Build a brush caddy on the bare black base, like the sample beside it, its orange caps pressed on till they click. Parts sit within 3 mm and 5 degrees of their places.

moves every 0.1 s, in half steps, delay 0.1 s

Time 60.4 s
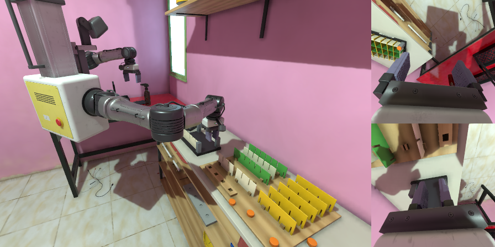C524 R534606436499600500410499456026e487553370 L408556550500600500411500546094e330523570

R560512414499502497500
R544532440
R524550467
R509548489500500500500
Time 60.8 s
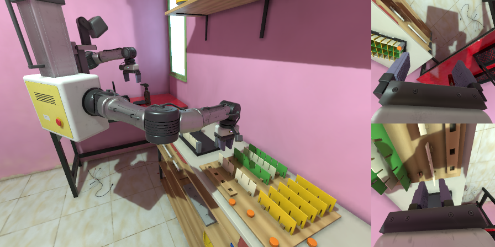C524 R547610418500600500410500457026e484552367 L408557549500600500411500546094e330523570

R501534498
R500516500
hold
hold
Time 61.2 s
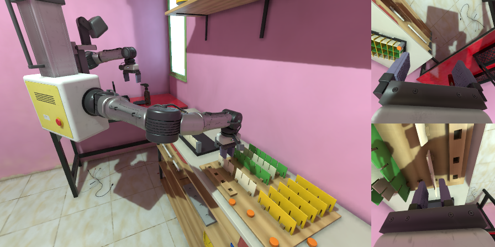C524 R547616417500600500410500457026e485553367 L408557550500600500411500546094e330523570

R499500502
hold
hold
R499514502
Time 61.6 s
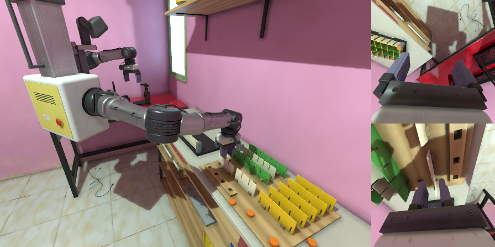C524 R547616417500600500410500457026e485553367 L408557550500600500411500546094e330523570

R499528502
R499540502
R499542502
R500536500
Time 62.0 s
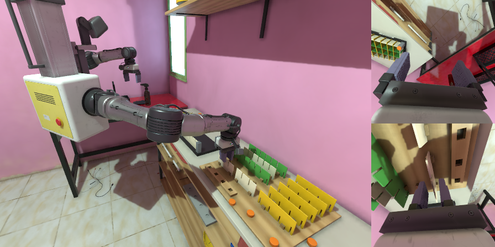C524 R547622418500600500410500457026e486553368 L408557550500600500411500546094e330523570

R501524498
R501512498
R500504500
hold
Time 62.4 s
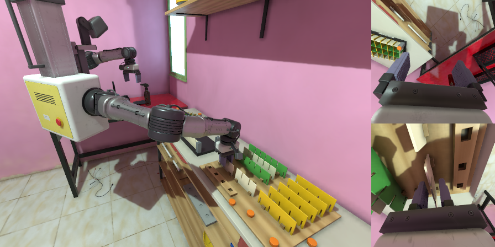C524 R547626418500600500410500457026e487553370 L408557550500600500411500546094e330523570

R500500500500500500474
R500500500
hold
hold
hold
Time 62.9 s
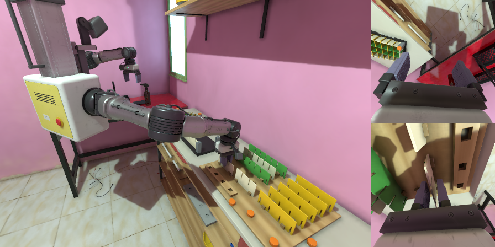C524 R547626418500600500410500457015e487553370 L408557550500600500411500546094e330523570

hold
hold
hold
R500480500e494504493
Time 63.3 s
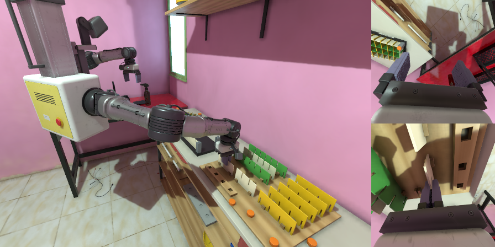C524 R547626418500600500410500457002e487553370 L408557550500600500411500546094e330523570

R500458500e491502490
R500432500e486496486
R500416500e486494486
R499402502
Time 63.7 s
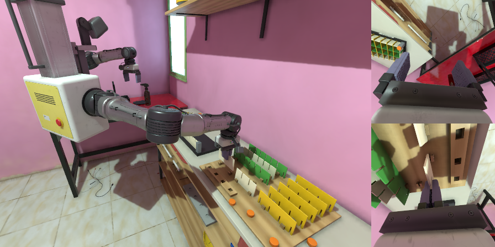C524 R547614418500600500410500457002e485553367 L408557550500600500411500546094e330523570

R497402507500502500500
R491424522500512500500
R482452540500522500500
R473480562500530500500
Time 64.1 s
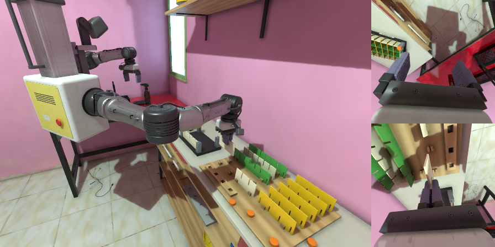C524 R546599420500600500407500462002e484552366 L408557550500600500411500546094e330523570

R467494575500536500500
R465500581500540500500
R463500580502542501500
R463500582502542501500
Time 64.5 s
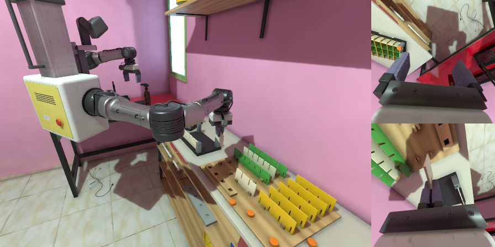C524 R538597437501600500400501491002e489552372 L408557550500600500411500546094e330523570

R463500582501540503500
R464500583499540502500
R465500581500540500500
R463500580500540500500
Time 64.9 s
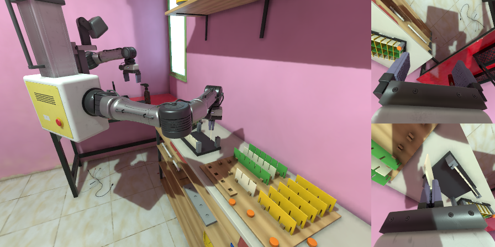C524 R531597454500600500402500520002e495554381 L408556550500600500411500546094e330523570

R463502580500542500500
R465500581500542500500
R465500581500540500500
R463500580502540501500
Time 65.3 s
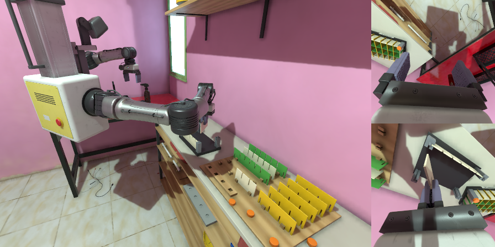C524 R523597471500600500412500547002e501557392 L408557550500600500411500546094e330523570

R463500580502540501500
R463500580500542500500
R465500581500542500500
R465500581500540500500e519508575
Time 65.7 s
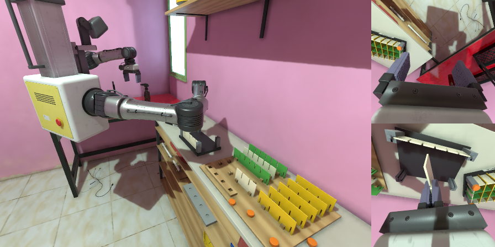C524 R517597485500600500426500568002e505560403 L408557550500600500411500546094e330523570

R464500578502540501500e517502571
R469500565502540501500e511506565
R477506551500538500500e508508551
R482524540500524500500
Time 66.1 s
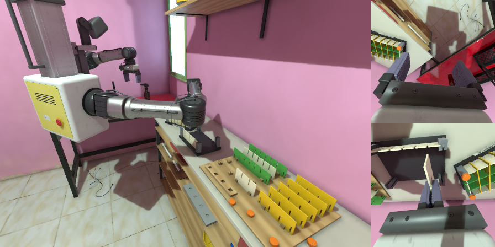C524 R510597500500600500448500586002e509562417 L408557550500600500411500546094e330523570

R486542535
R490544520
R495532507
R500516500
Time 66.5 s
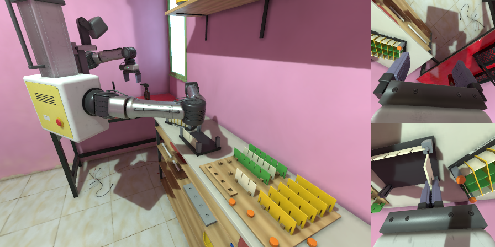C524 R507605506500600500455500589002e509564424 L408556550500600500411500546094e330523570

hold
hold
hold
R501500498
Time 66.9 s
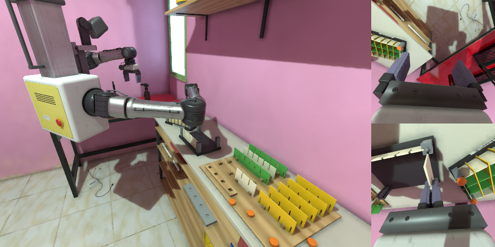C524 R507606506500600500454500589002e509564424 L408556550500600500411500546094e330523570

R501504498
R501506498
R501508498
R501510498
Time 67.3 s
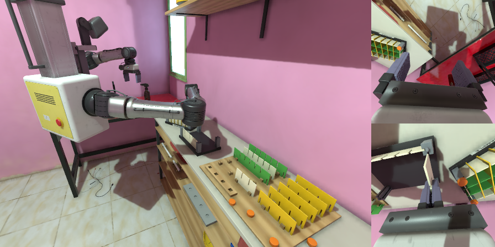C524 R508607505500600500454500589002e509565424 L408557550500600500411500546094e330523570

R500512500
R500512500
R500512500
R500512500
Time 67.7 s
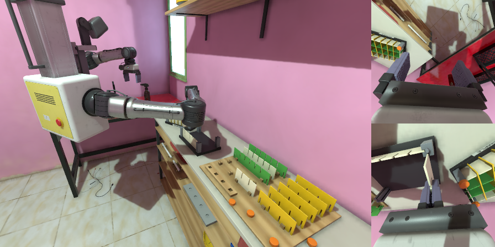C524 R508609505500600500454500589002e509565424 L408557550500600500411500546094e330523570

R500512500
R500510500
R500510500
R500512500
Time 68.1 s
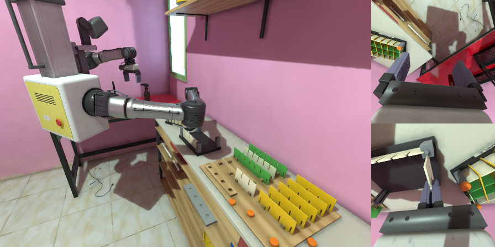C524 R508612505500600500454500589002e509566423 L408557550500600500411500546094e330523570

R500512500
R500512500
R500510500
R500512500
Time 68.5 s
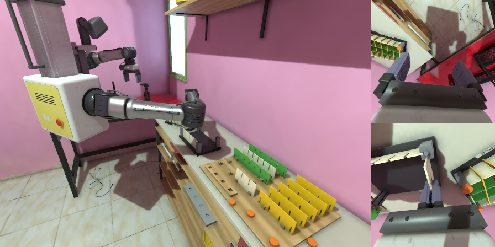C524 R508614505500600500454500589002e509567423 L408557550500600500411500546094e330523570

R500512500
R500512500
R500512500
R500512500
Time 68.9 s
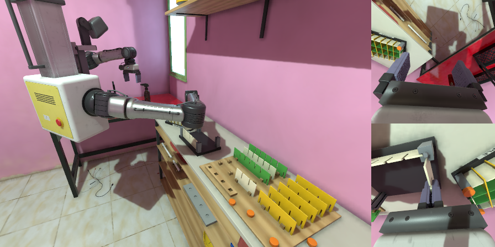C524 R508617505500600500454500589002e509568424 L408557550500600500411500546094e330523570

R500512500
R500510500
R500510500
R500512500
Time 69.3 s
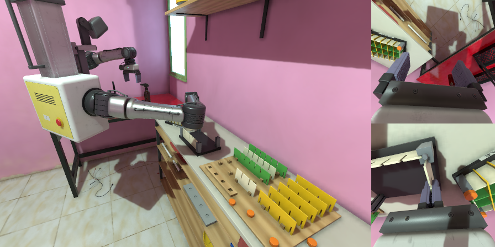C524 R508619505500600500454500589002e509568424 L408557550500600500411500546094e330523570

R500512500
R500512500
R500512500
R500512500
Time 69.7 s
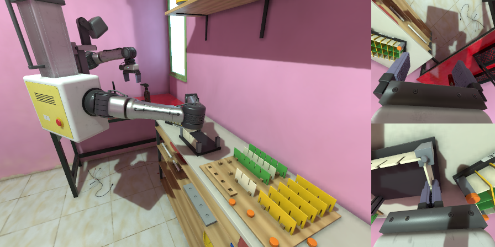C524 R508621505500600500454500589002e509569424 L408557550500600500411500546094e330523570

R500510500
R500510500
R500512500
R500512500
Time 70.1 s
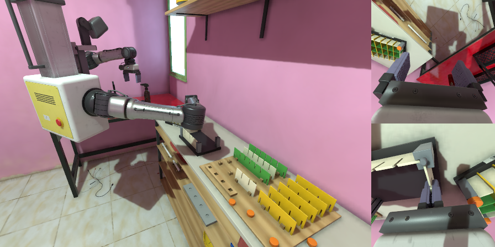C524 R508624505500600500454500589002e509570424 L408557550500600500411500546094e330523570

hold
hold
R500502500500500500512
hold
hold
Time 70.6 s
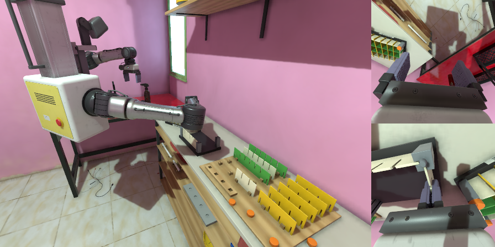C524 R508625505500600500454500589002e509570424 L408557550500600500411500546094e330523570

hold
hold
hold
hold
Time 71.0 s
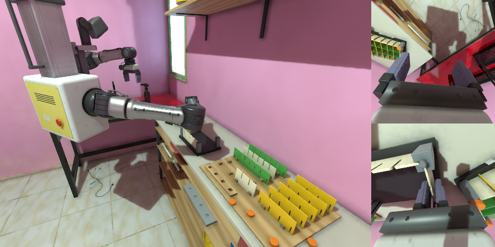C524 R508625505500600500454500589014e509570424 L408557550500600500411500546094e330523570

hold
R500482500
R500460500
R500434500
R501420496500500500512
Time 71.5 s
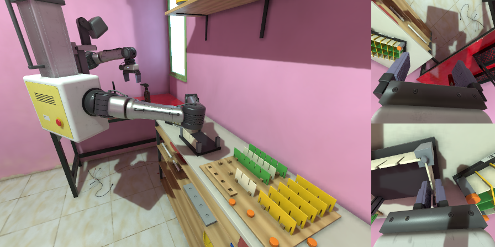C524 R507618505500600500454500589014e509568424 L408557550500600500411500546094e330523570

R509424482500496500500
R518442462500488500500
R531468435500476500500
R539488414499466502500
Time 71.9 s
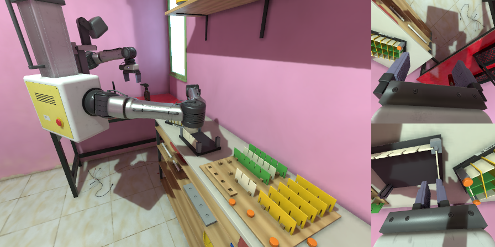C524 R511605498500600501447499585025e508564416 L408556550500600500411500546094e330523570

R546498402499462502500
R545500399501462503500
R547500398502462501500
R548500397502460501500
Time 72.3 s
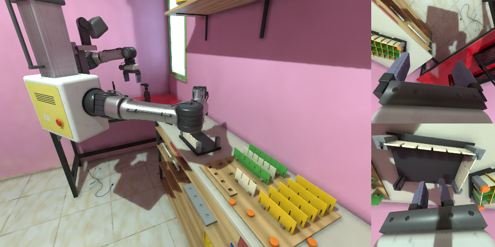C524 R519605481499600501429498570026e505561402 L408557550500600500411500546094e330523570

R548500397502460501500
R546500396499460502500
R546500396499462502500e464484434
R548500397499462502500
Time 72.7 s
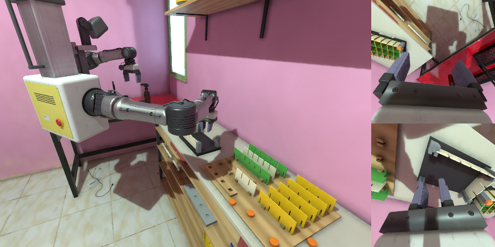C524 R530605457497600501411497545026e496555383 L408556550500600500411500546094e330523570

R547500398501460503500
R548500397499460502500
R548500397500460500500
R546500396500460500500
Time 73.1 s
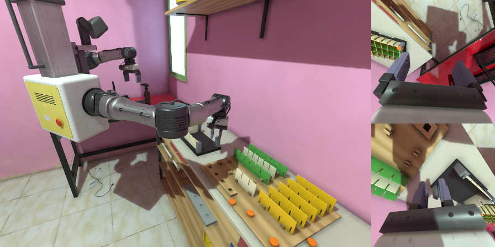C524 R539605438495600501403495522026e491552375 L408557550500600500411500546094e330523570

R546500396499460502500e475498471
R548498397499462502500
R547498398499460502500
R548500397499460502500
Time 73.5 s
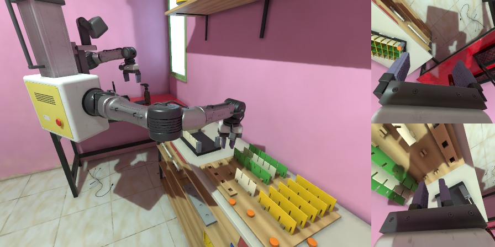C524 R550605414494600499401494491026e486551368 L408557550500600500411500546094e330523570

R548500397499460502500
R547500400500462500500
R538506416498466499500
R530516437498472499500
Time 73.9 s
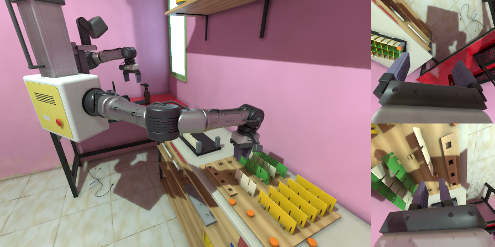C524 R559605394493600498406493465026e485551368 L408557550500600500411500546094e330523570

R519536463497482501500
R511552478
R504548491
R501532496501500498500
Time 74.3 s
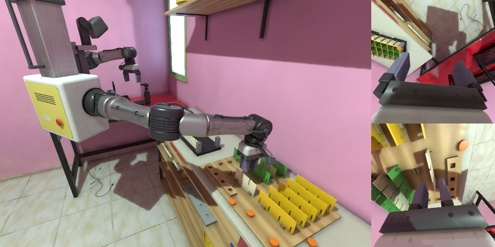C524 R562614388493600496410492458026e487552370 L408556550500600500411500546094e330523570

R500514500
hold
hold
R501514503
